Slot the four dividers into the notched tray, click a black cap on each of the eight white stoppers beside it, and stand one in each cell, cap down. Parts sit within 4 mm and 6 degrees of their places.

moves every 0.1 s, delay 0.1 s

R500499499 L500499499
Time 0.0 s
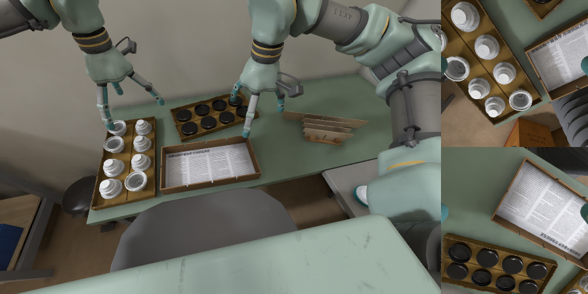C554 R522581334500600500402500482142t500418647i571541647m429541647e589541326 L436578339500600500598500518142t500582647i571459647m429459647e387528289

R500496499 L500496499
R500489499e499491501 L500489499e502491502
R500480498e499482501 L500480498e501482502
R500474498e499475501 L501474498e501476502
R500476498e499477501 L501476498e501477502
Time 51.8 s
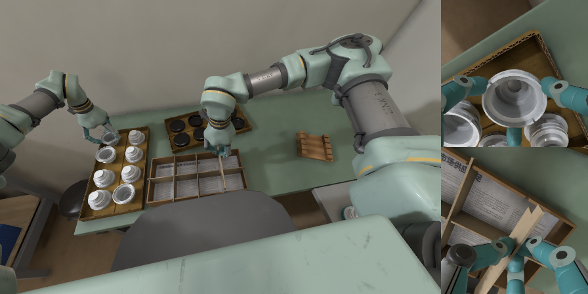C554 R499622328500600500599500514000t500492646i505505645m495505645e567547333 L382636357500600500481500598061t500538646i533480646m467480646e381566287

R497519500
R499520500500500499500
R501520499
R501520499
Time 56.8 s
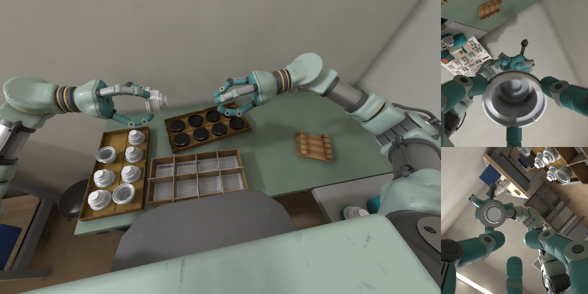C554 R499574339404520481522518404025t500480647i518510647m482510646e611577308 L453571334597514519481500598061t500538646i533480646m467480646e371589263

R475479498480502515500 L547488498502500488500
R469487496 L538493501
R473493495 L526497502
R482497495
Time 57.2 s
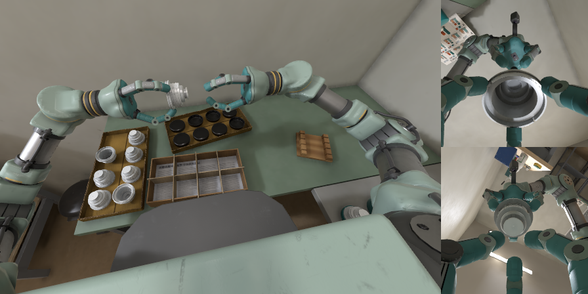C554 R492567338402501481519500402025t500480647i518510647m482510646e606584309 L467567334598500519481501598061t500538646i533480646m467480646e378597267

hold
R498499497500500500500
hold
R500499499
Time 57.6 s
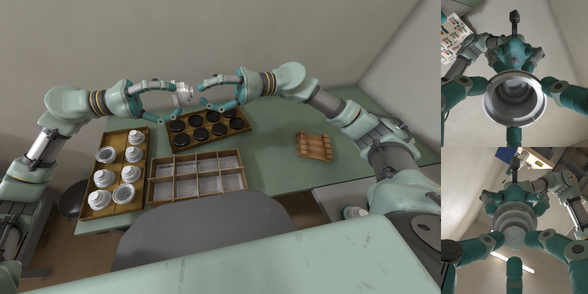C554 R489567338402500481519500402025t500480647i518510647m482510646e603585311 L470567334598500519481500598061t500538646i533480646m467480646e380598269

hold
hold
R499499499
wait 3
Rt500499500
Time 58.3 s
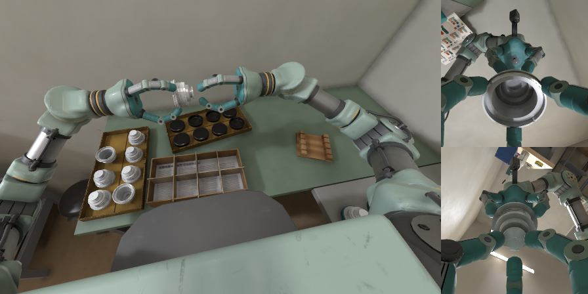C554 R488567338402500481519500402025t500480647i518510647m482510646e603585311 L470567334598500519481500598061t500538646i533480646m467480646e380598269

Rt500491503i508504503m492505503
Rt500471506i525514506m475514506
Rt500456503i542524503m458524503
Rt500451496i544526497m456525497
Rt500466494m469518494
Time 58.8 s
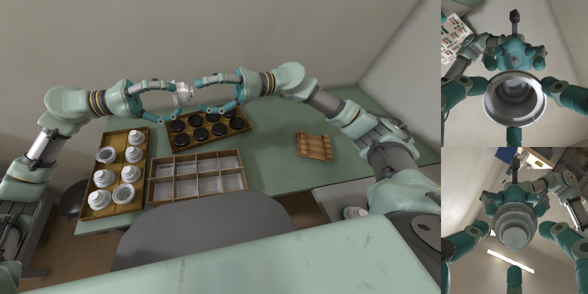C554 R488567338402500481519500402078t500452653i541523653m460523652e603585311 L470567334598500519481500598061t500538646i533480646m467480646e380598268

Rt500482495i515509495
hold
hold
hold
